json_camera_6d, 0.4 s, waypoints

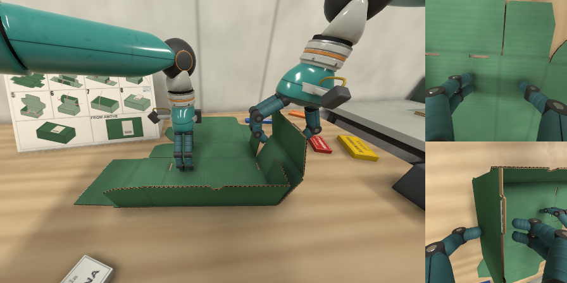R 131 1 301, -23 82 52, -97 -19 -14, 47, tips 0 -32 129, 12 32 131, -12 32 130. L -69 38 405, 0 85 53, -1 -53 85, 80, tips 0 49 145, 12 -48 146, -12 -48 146. Base. Head 0 33. Camera 270, 0 -84 -54
{"right": {"position": [0.131, 0.001, 0.301], "rotation": [0.016, 0.543, -0.840, -0.972, -0.188, -0.141], "gripper": 0.047, "thumb": [0.000, -0.032, 0.129], "index": [0.012, 0.032, 0.131], "middle": [-0.012, 0.032, 0.130]}, "left": {"position": [-0.069, 0.038, 0.405], "rotation": [-1.000, 0.005, -0.004, -0.006, -0.534, 0.846], "gripper": 0.080, "thumb": [0.000, 0.049, 0.145], "index": [0.012, -0.048, 0.146], "middle": [-0.012, -0.048, 0.146]}, "base": [0.000, 0.000, 0.000], "head": [0.000, 0.577]}

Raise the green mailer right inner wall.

{"right": {"position": [0.087, -0.003, 0.298], "rotation": [0.017, 0.540, -0.842, -0.971, -0.190, -0.142], "gripper": 0.045, "thumb": [0.000, -0.030, 0.129], "index": [0.012, 0.032, 0.131], "middle": [-0.012, 0.032, 0.131]}, "left": {"position": [-0.071, 0.055, 0.412], "rotation": [-1.000, 0.002, -0.005, -0.006, -0.538, 0.843], "gripper": 0.065, "thumb": [0.000, 0.046, 0.146], "index": [0.012, -0.042, 0.148], "middle": [-0.012, -0.050, 0.147]}, "base": [0.000, 0.000, 0.000], "head": [0.000, 0.576]}
